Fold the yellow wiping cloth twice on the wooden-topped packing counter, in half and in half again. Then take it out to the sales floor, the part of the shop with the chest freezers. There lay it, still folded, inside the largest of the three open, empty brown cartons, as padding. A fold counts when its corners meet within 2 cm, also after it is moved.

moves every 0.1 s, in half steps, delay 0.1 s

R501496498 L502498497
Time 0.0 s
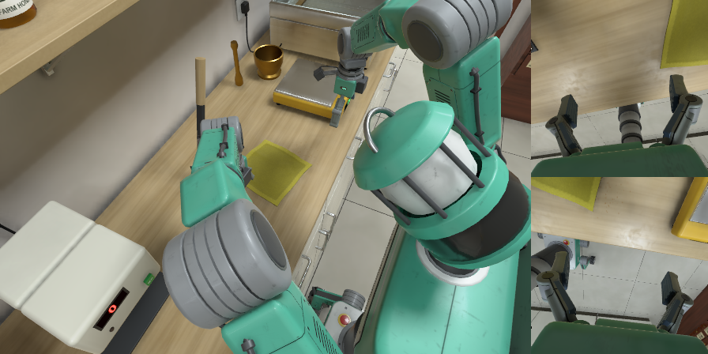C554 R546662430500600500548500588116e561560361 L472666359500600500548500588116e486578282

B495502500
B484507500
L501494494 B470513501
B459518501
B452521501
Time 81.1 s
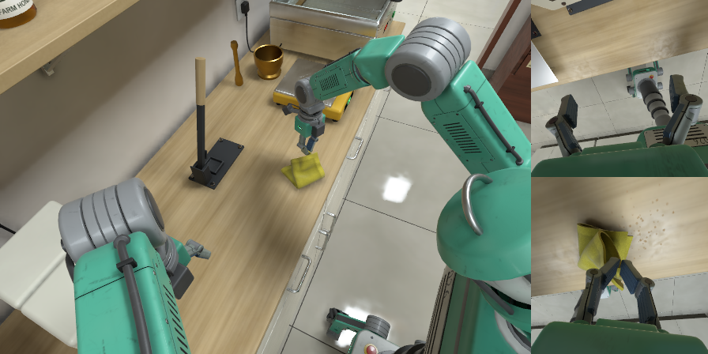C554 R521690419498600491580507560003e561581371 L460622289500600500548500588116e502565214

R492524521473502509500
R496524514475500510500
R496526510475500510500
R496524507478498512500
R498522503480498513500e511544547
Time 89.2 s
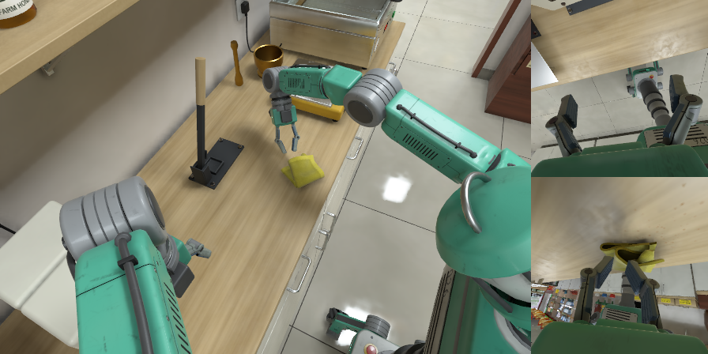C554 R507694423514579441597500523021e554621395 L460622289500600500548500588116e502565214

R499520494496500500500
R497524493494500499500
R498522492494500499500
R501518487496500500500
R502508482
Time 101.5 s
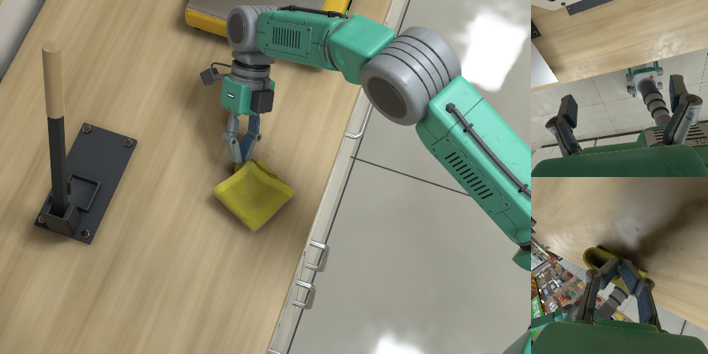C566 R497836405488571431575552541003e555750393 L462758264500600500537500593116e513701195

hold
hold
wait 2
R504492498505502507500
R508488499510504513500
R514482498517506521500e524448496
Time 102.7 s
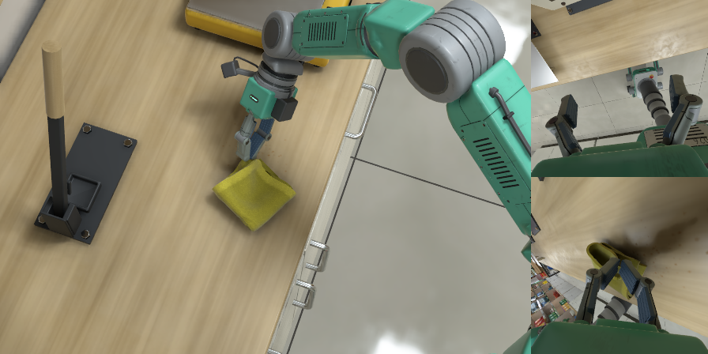C566 R501833404467577446564560547003e566732392 L462757264500600500537500593116e513701195

R512498497521508525500
R510502497518506522500
R508508499
R504514501
R500514500498500499500
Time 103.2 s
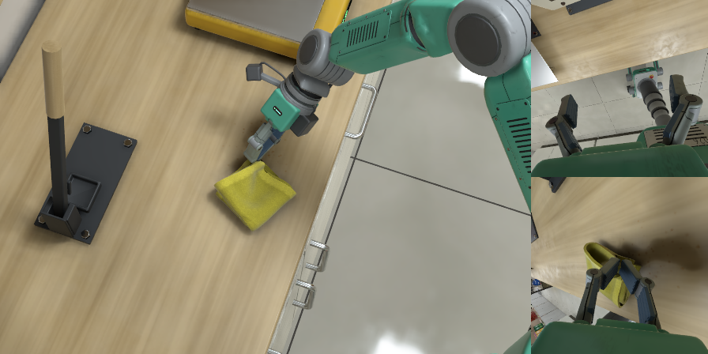C566 R504834404449576461555564553003e579728398 L462757264500600500537500593116e513701195

R500510500497500498500
R501502498
hold
hold
hold
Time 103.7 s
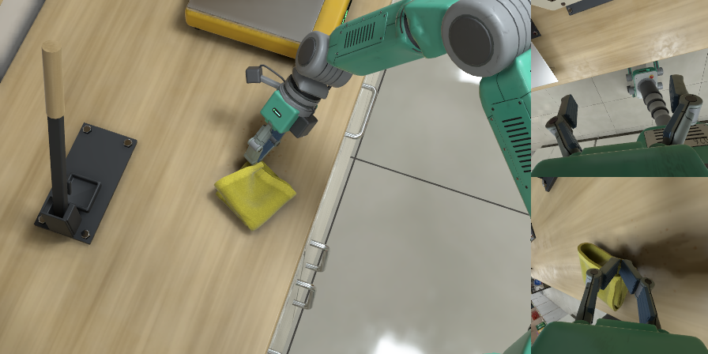C566 R504837405450576460556564552003e578730399 L462758264500600500537500593116e513701195

hold
R500496497
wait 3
R498490499494498495500
R496484499487496490500
R490480500481494485500
R487476500475492483500
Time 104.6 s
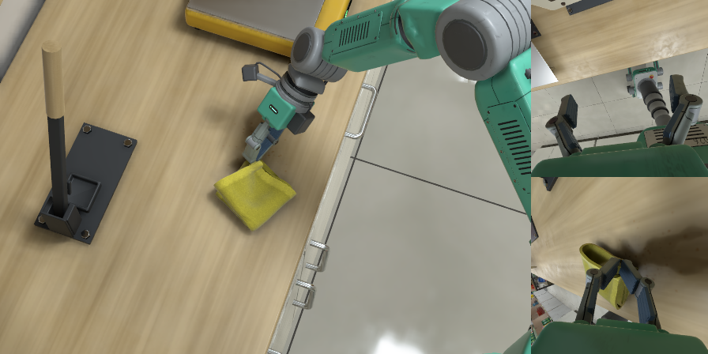C566 R503836405453576455558565550003e575730397 L462757264500600500537500593116e513701195

R490472497472492480500
R493472492472494480500
R498470486472496480500
R503468480471496482500
R510472475474498484500
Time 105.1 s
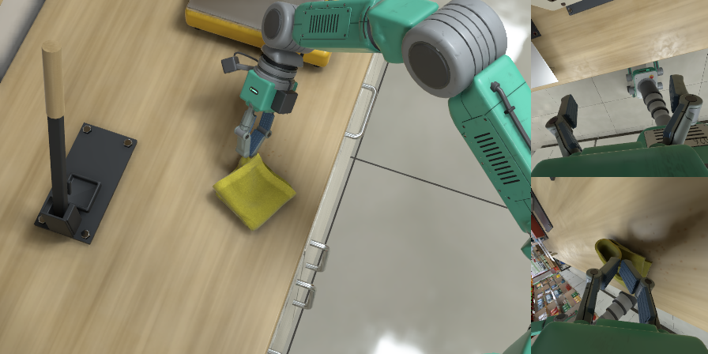C566 R500830404470570435567564538003e566737395 L462758264500600500537500593116e513701195

R514478470478500485500e485512496
R519484467486500489500
R521490463491500493500
R519492469494500495500
R516494477
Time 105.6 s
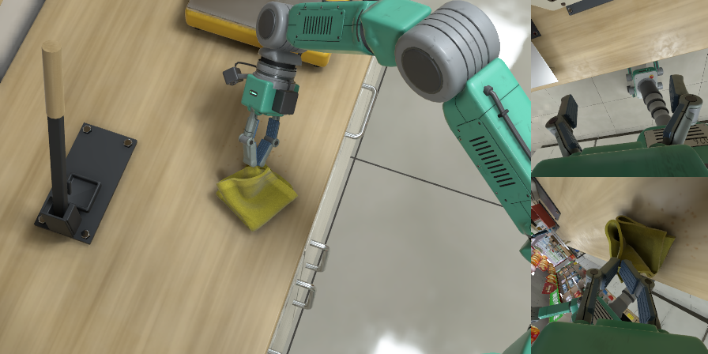C566 R504825397479561424574561528003e565736394 L462758264500600500537500593116e513701195

R510496487500500497500
hold
hold
hold
hold
R498502503505500507500
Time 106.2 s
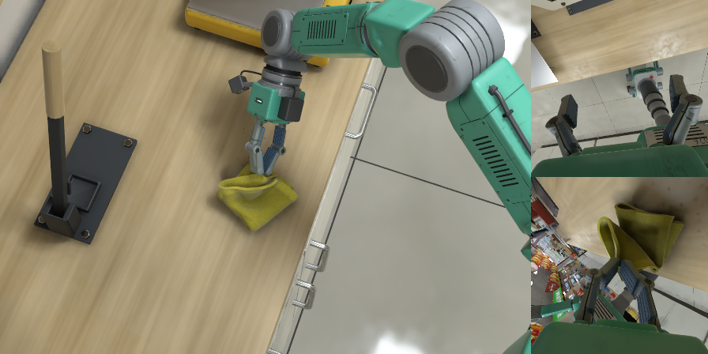C566 R506825394480561423576560527003e565735393 L462758264500600500537500593116e513701195

R493508509512500514500
R489514514518500522500
R488518518524500527500
R492520519527502527500
R496520518529506525500
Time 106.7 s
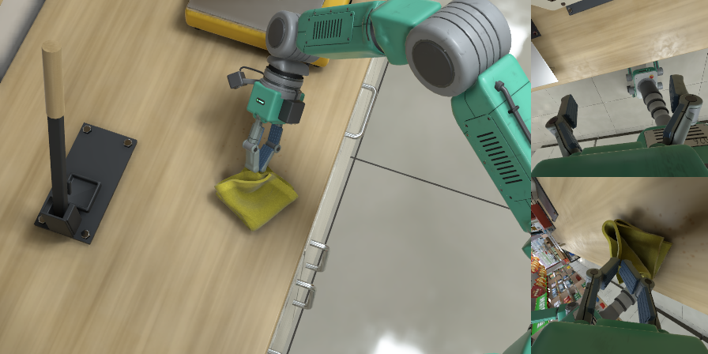C566 R504829397471566431566566535003e568734395 L462758264500600500537500593116e513701195

R502522514528508522500
R506522515525508520500
R507518513517508511500
R507514513508508499500
R503510512496506489500
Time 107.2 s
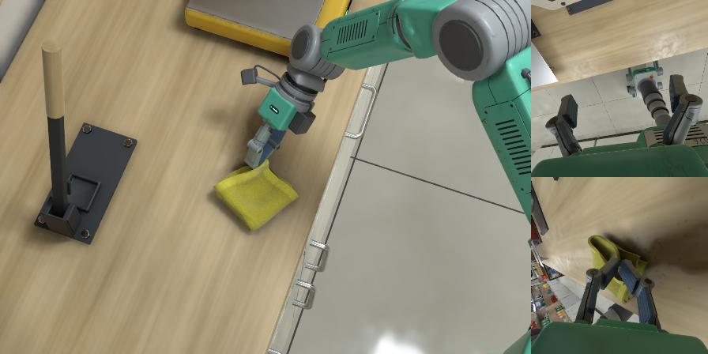C566 R504835402454572448556569546003e576732399 L462757264500600500537500593116e513701195

R498504512485504483500e459526490
R495500509484502485500
R496498505487500487500
R499498502492500494500
R501496498497500498500
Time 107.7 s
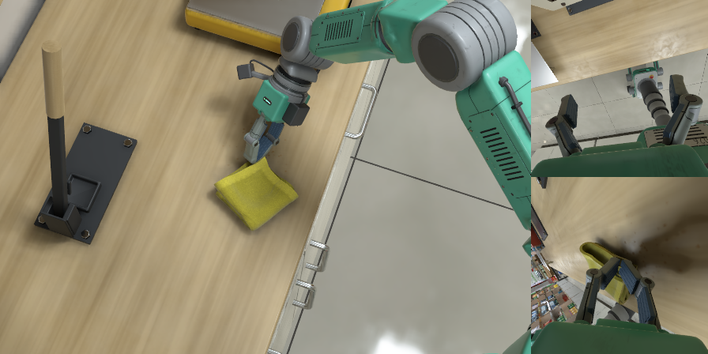C566 R503837405461572443566565538003e569736397 L462758264500600500537500593116e513701195

hold
hold
R500496497502500501510
R500496497502500501506
R498496499
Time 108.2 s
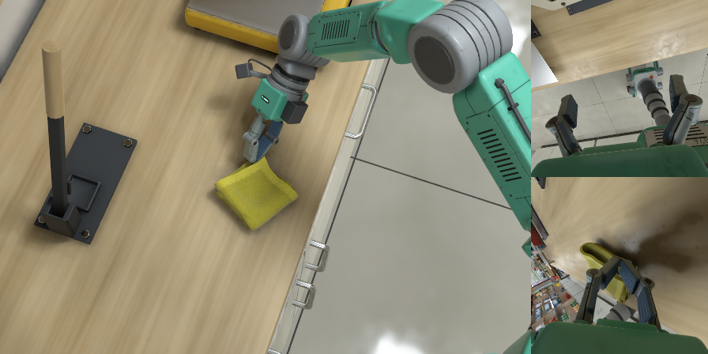C566 R503837406462572442566565537003e569737397 L462758264500600500537500593116e513701195

R498494499500500500509
R502494501
R506496505
R510496510
R512496514500500500503
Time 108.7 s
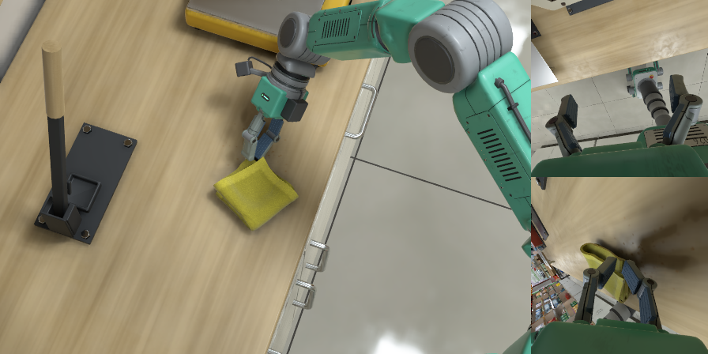C566 R504837407462572442566565537012e569737397 L462758264500600500537500593116e513701195

R513492516504498498500
R512484514511496493507
R507472513517492485500
R506464512522490482504
R503466510521490483500
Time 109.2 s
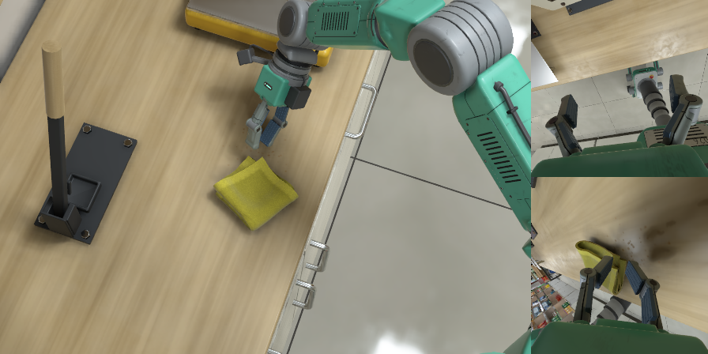C566 R506834412470579447569557546026e568734395 L462757264500600500537500593116e513701195

R502474507516492487500
R503484502509496492500
R503492500
hold
hold
